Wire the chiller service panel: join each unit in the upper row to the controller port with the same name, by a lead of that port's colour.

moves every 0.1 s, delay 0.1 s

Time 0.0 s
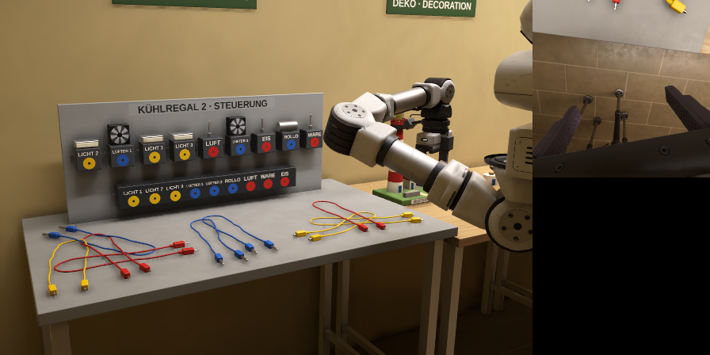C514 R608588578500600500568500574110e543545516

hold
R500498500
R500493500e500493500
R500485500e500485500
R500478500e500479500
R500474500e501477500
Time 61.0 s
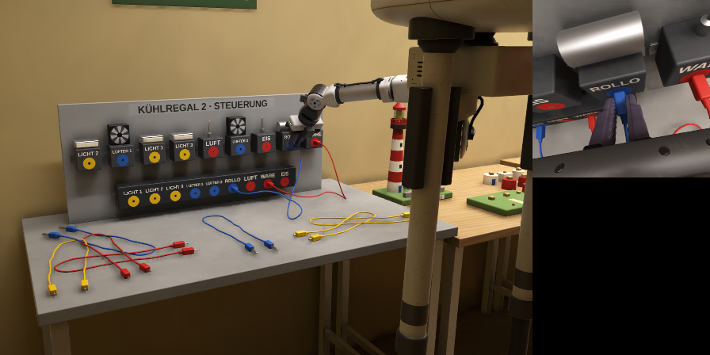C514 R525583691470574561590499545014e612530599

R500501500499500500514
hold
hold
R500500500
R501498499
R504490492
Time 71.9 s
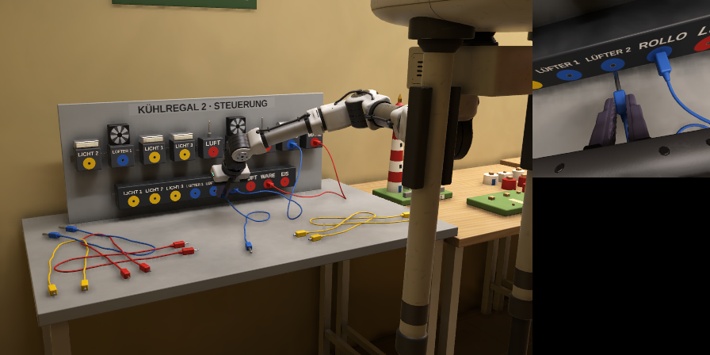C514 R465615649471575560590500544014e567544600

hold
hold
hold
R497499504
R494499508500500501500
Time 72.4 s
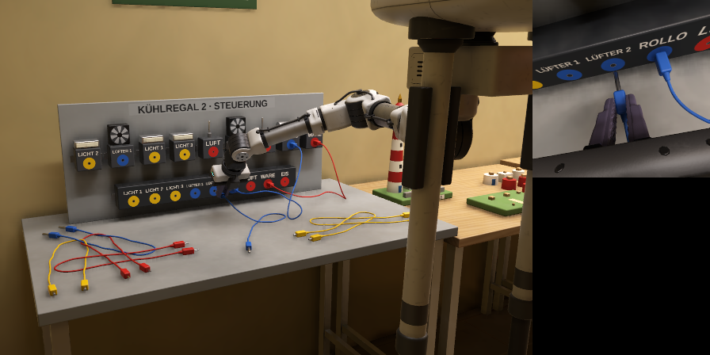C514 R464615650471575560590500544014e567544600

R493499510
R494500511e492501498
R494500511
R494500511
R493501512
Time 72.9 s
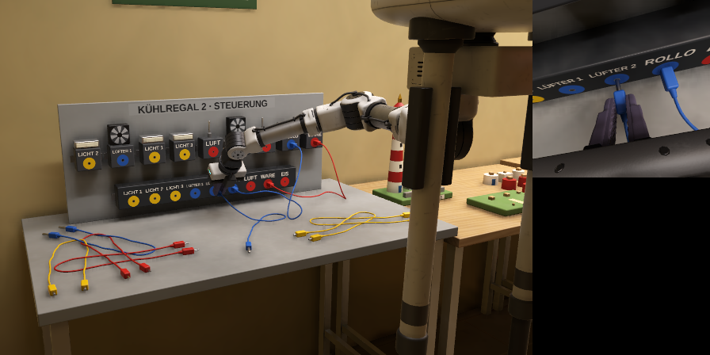C514 R461614655470575560590500544014e563546599

R493501513502500501500
R492502515503499502500
R492503516504499502500
R494503512
hold
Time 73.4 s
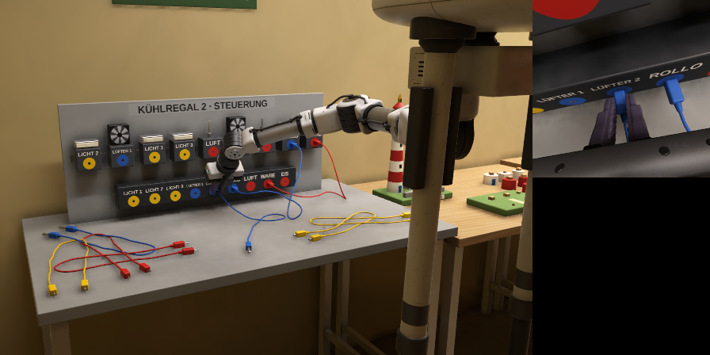C514 R460615658470574560590500544014e561548598

R497502505501500501500
R499500501500500500500
R500500500499500500500e501497501
Re500497500
hold
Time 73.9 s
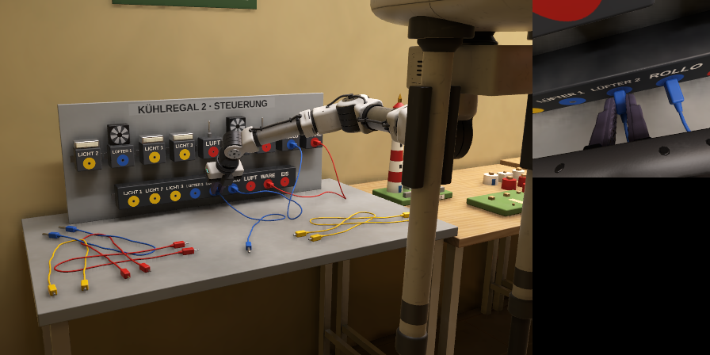C514 R460614658470575559590500544014e561546598

hold
R498501503502500501500
R496502506503500501500
R495503509503500502500
R494504512504499502500
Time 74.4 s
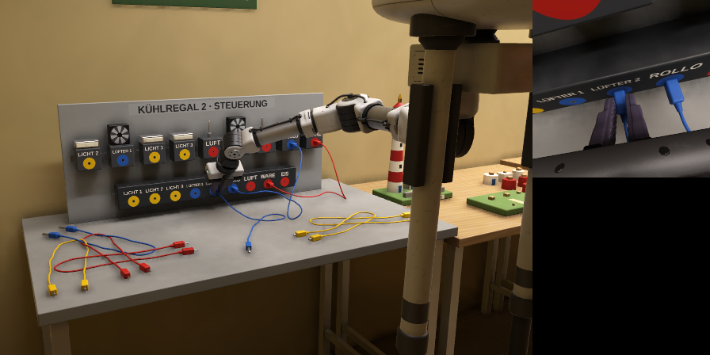C514 R460615658470574560590500544014e560547598

R494505512505499503500
R494505512505498503500
R494504512502500502500
R494503512499502500500
R494504512500501501500
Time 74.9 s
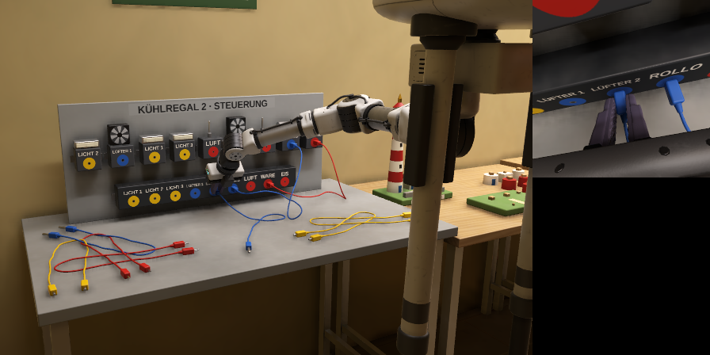C514 R460614658471573561590499544014e560547598

R494504510502499502500
R497503506501499502500
R499501501499499500500
R500501500
hold
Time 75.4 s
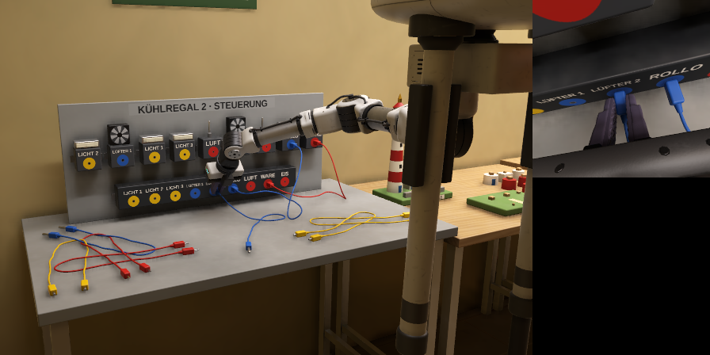C514 R460614658470574560590500544014e561547598

hold
R499501500500500500514
hold
hold
hold
hold
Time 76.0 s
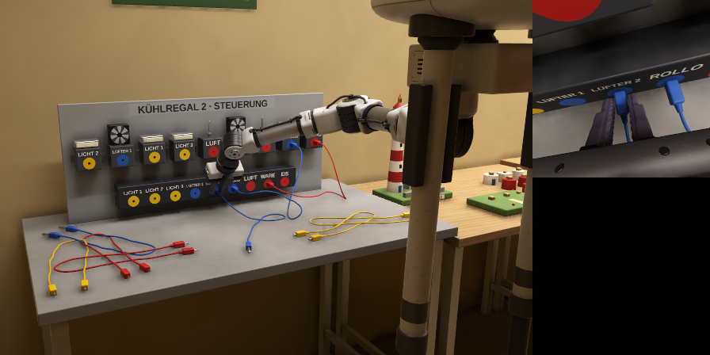C514 R460615658470574560590500545028e561547598

hold
R501498498
R504491492
R508482485
R513478476
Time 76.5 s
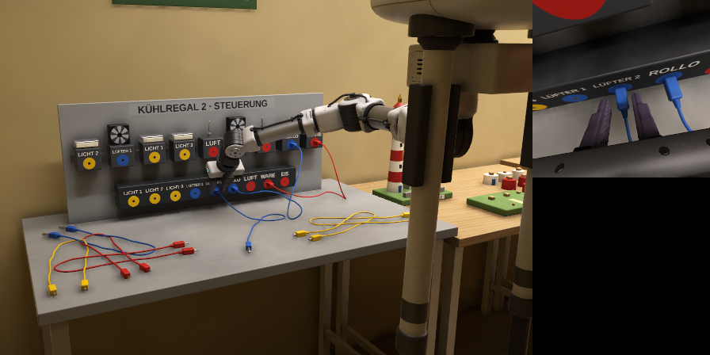C514 R461611654470574560589500545028e564545599

R517480469499500499500e522477504
R520485460498498499500e524478504
R522490455497495499500e529483504
R520494456498486499500e534488504
R517498461498477499500e539490503
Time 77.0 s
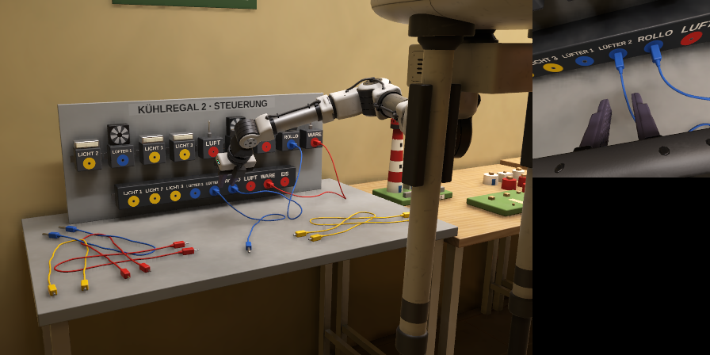C514 R471604634465576555585500553028e578535602

R512500469499472500500e536490501
R507501475499471500500
R505501480499471500500
R505502481499471500500e523493498
R505502482499471501500e519490497
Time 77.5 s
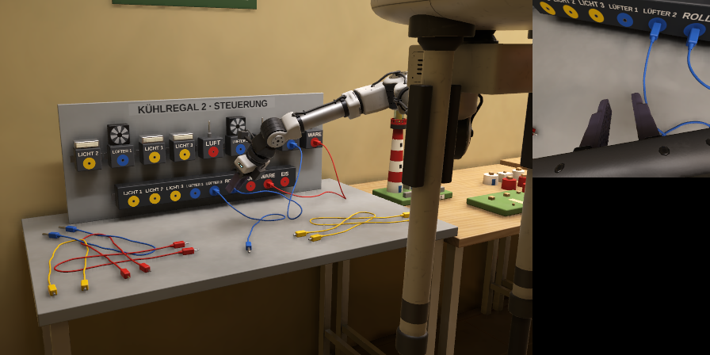C514 R476605621444577530547500588028e594531602

R505501482500471501500
R505500482500471501500
R505501482500470500500
R504501482500470501500
R504501481500470501500
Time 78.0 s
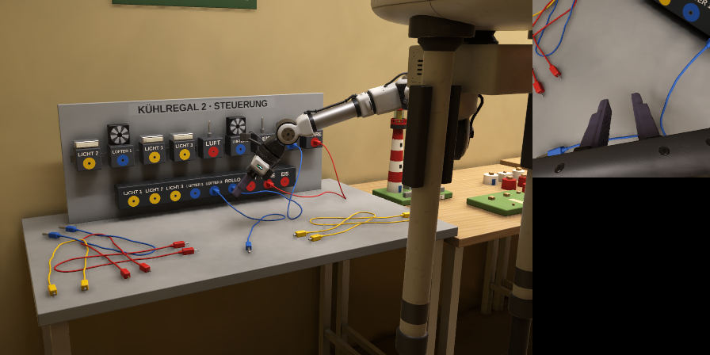C514 R478605613436577501502500600028e601532601

R505501481500470501500
R506500481500470501500e498530501
R506501482500471500500
R505501482500471500500
R505502482500471501500
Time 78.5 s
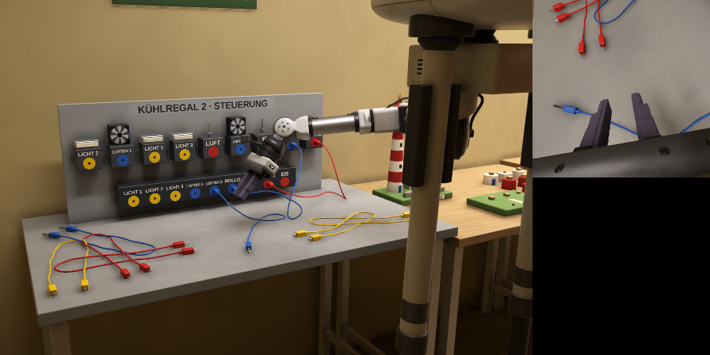C514 R481606602446577465446500584028e601553602

R506501483500471501500e480512501
R506501482501471500500e477506501
R506502482501471500500e474503501
R507503482500471500500e474503500
R507502483500471500500e474502499
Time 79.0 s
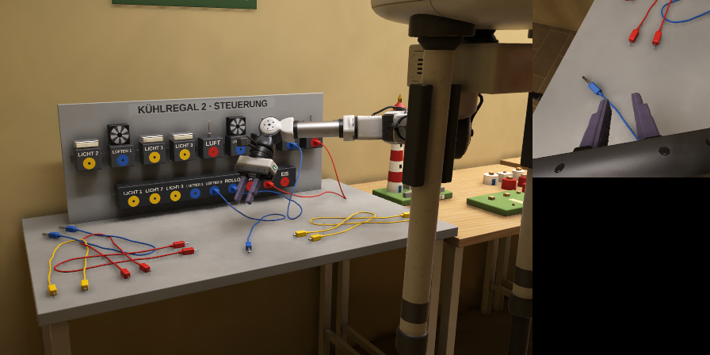C514 R484607593468577444414500550028e592557602

R506503482500471501500e471500499
R506505481500472501500
R506508480500475500500
R505512480500479500500
R504516482500487500500
